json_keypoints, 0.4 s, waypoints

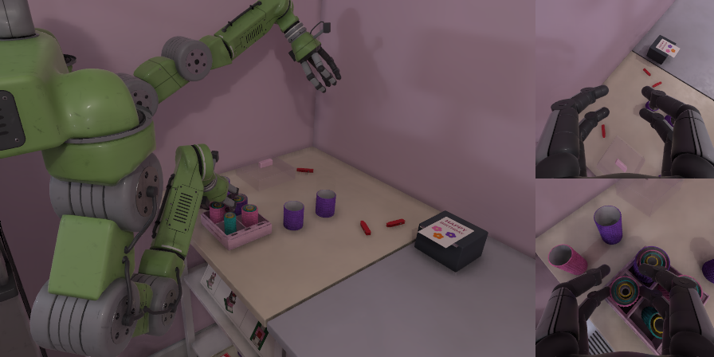R 420 129 71, 45 45 -77, 70 -71 0, 39, tips 18 -27 147, 18 28 147, -18 28 146, -18 -28 146. L 788 118 345, 37 -53 -76, -82 -57 0, 45, tips 18 31 146, 18 -31 147, -18 -31 146, -18 31 146. Base. Camera -31 -724 654, 51 72 -47, 81 -58 1
{"right": {"points": [365.3, 74.3, 163.0, 399.1, 149.8, 71.2, 440.6, 107.9, 71.0], "thumb": [18.4, -27.4, 146.7], "index": [18.4, 27.5, 146.6], "middle": [-18.4, 27.5, 146.5], "ring": [-18.4, -28.1, 146.4]}, "left": {"points": [743.8, 181.5, 436.4, 761.2, 99.3, 344.7, 814.9, 136.7, 344.6], "thumb": [18.4, 30.8, 146.4], "index": [18.4, -30.7, 146.8], "middle": [-18.4, -31.0, 146.2], "ring": [-18.4, 30.8, 146.2]}, "base": [0.0, 0.0, 0.000]}

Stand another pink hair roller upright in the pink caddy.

{"right": {"points": [364.9, 74.5, 162.6, 395.0, 153.8, 70.6, 444.8, 103.1, 70.6], "thumb": [18.4, -35.4, 146.7], "index": [18.4, 35.5, 146.6], "middle": [-18.4, 31.3, 146.5], "ring": [-18.4, -31.3, 146.5]}, "left": {"points": [743.9, 181.1, 436.6, 761.6, 99.5, 344.4, 815.0, 137.2, 344.5], "thumb": [18.4, 30.5, 146.2], "index": [18.4, -30.8, 146.0], "middle": [-18.4, -31.3, 146.3], "ring": [-18.4, 30.5, 146.1]}, "base": [-0.2, 0.0, 0.000]}
